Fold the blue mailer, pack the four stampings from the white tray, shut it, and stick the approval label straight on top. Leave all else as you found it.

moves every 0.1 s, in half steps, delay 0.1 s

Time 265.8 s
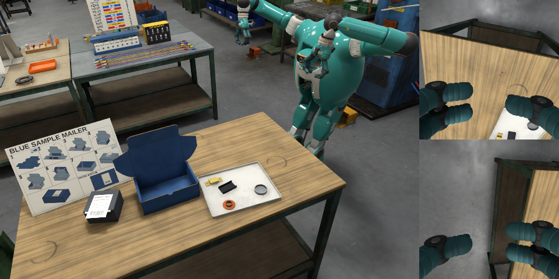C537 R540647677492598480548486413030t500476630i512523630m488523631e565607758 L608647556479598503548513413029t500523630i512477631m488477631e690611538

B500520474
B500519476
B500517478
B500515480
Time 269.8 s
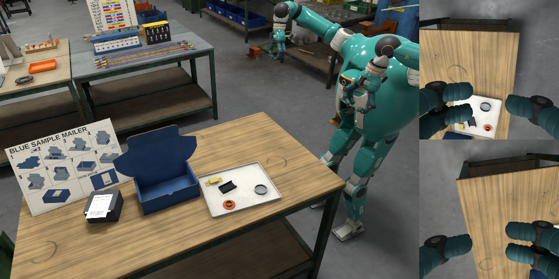C537 R578647607489598481534486407030t500476630i512523630m488523631e617607683 L626647477479598507534513407029t500523630i512477631m488477631e705611445

B500540500
B500540500
B500539500
B500538500
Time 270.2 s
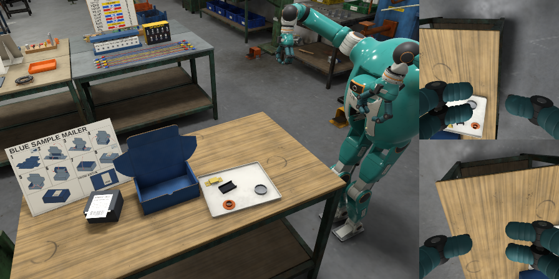C537 R583647592489598481534486407030t500476630i512523630m488523631e622607671 L632647462479598507534514407029t500523630i512477631m488477631e709611432

B500538499
B500537499
B500536500
B500536500
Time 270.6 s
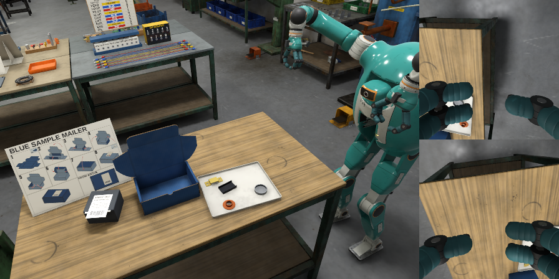C537 R589647577489598481534486407030t500476630i512523630m488523631e628607655 L637647447479598507534514407029t500523630i512477631m488477631e715611416

B500535500
B500533500
B500532500
B500531499
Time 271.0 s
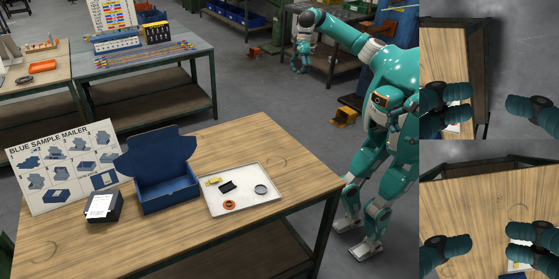C537 R595647562489598481534486407030t500476630i512523630m488523631e634607640 L643647433479598507534514407029t500523630i512477631m488477631e720611402

B500530499
B500528500
B500526500
B500524500
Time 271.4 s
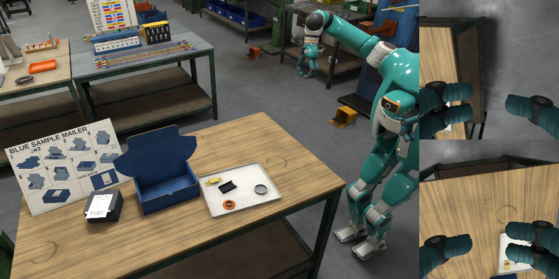C537 R599647550489598481534486407030t500476630i512523630m488523631e638607628 L647647420479598507534514407029t500523630i512477631m488477631e725611389

B500523500
B500521500
B500519500
B500518500
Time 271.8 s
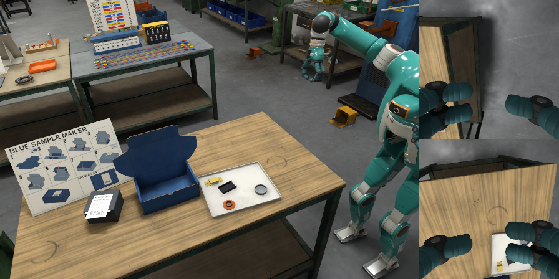C537 R603647540489598481534486407030t500476630i512523630m488523631e643607617 L651648410479598507534514407029t500523630i512477631m488477631e729611378

B500516500
B500513500
B500511500
B500509500
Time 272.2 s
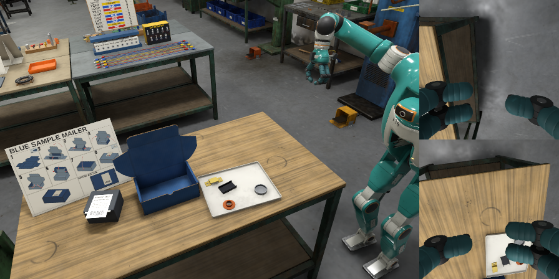C537 R605647535489598481534486407030t500476630i512523630m488523631e644607612 L653648405479598507534514407029t500523630i512477631m488477631e731611373

B500506500
B500504500
hold
B500501499
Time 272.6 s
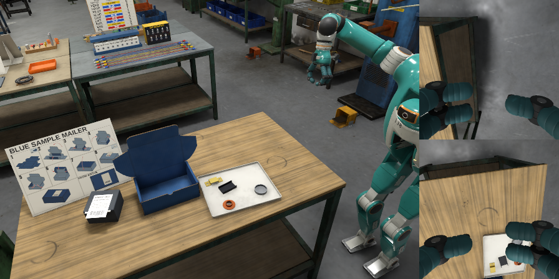C537 R606647533489598481534486407030t500476630i512523630m488523631e645607609 L654647403479598507534514407029t500523630i512477631m488477631e732611370

B500502497
B500504495
B500506493
B500508491
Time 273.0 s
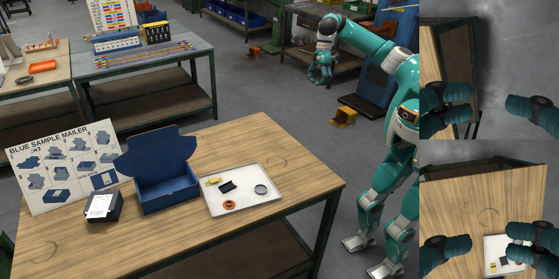C537 R606647533489598481533486407030t500476630i512523630m488523631e647607609 L653647403479598507533513406029t500523630i512477631m488477631e731611369

B501510488
B501512485
B501514483
B500516481
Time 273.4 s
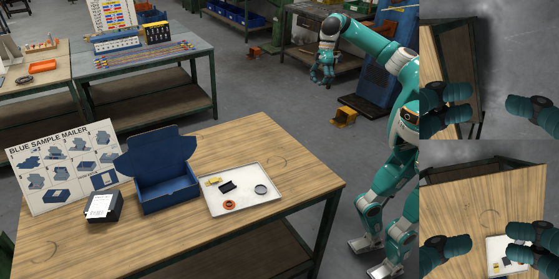C537 R609647533488598482529486405030t500476630i512523630m488523631e652607607 L650647401480598508529513405029t500523630i512477631m488477631e727611365

B500517479
B501519477
B501521475
B501522472
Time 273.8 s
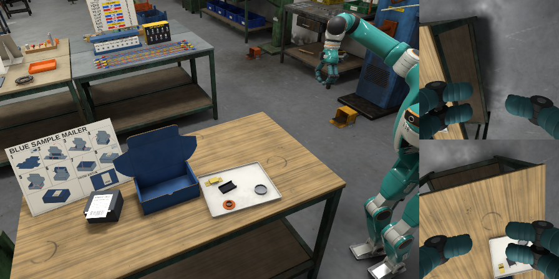C537 R614647534486598482522486404030t500476630i512523630m488523631e661607605 L646647399480598509522513403029t500523630i512477631m488477631e721611358

B501524470
B502526468
B502527467
B501528465
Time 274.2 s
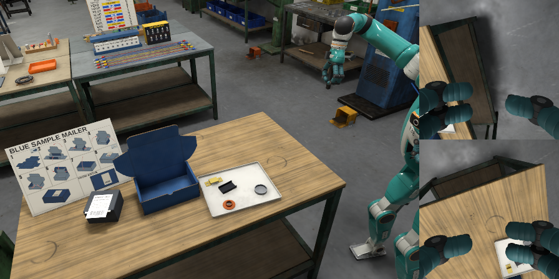C537 R621647533485598484512486402030t500476630i512523630m488523631e677607599 L638647396481598511512513402029t500523630i512477631m488477631e707611347

B501530463
B502531461
B502532460
B502533459
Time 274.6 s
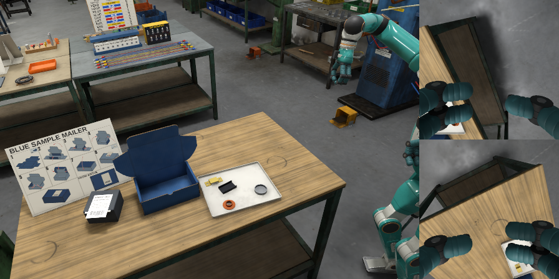C537 R628647533483598486502486401030t500476630i512523630m488523631e688607593 L631647394483598513502513401029t500523630i512477631m488477631e696611339

B502535458
B502536456
B502536455
B503537454
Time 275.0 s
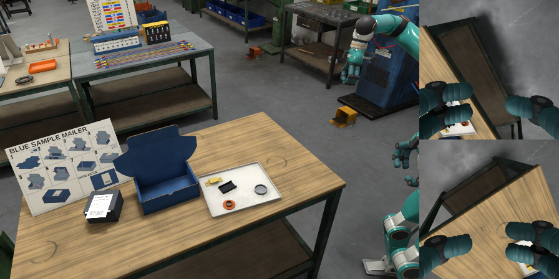C537 R637647530481598488488486402030t500476630i512523630m488523631e705607582 L622647393485598515488513402029t500523630i512477631m488477631e679611330

B503538453
B503538453
B502538453
B502539452
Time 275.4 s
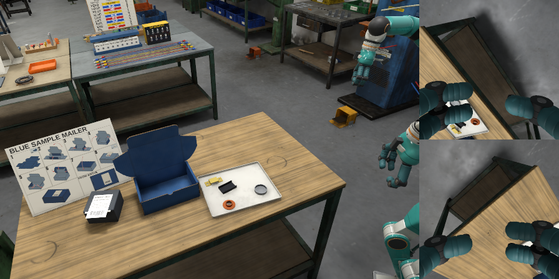C537 R646647527480598491474486404030t500476630i512523630m488523631e720607568 L611647393487598517474513404029t500523630i512477631m488477631e658611322

B503540451
B503540450
B503540451
B502540451
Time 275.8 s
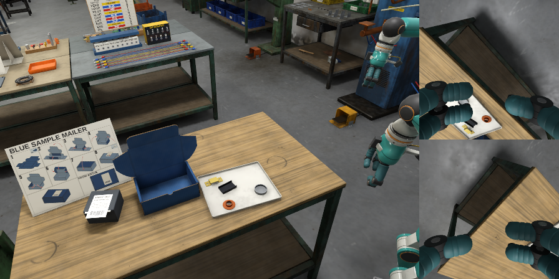C537 R655647521479598494460486409030t500476630i512523630m488523631e735607551 L599647394490598519460513409029t500523630i512477631m488477631e636611317

B502539451
B503539451
B503539452
B503539452
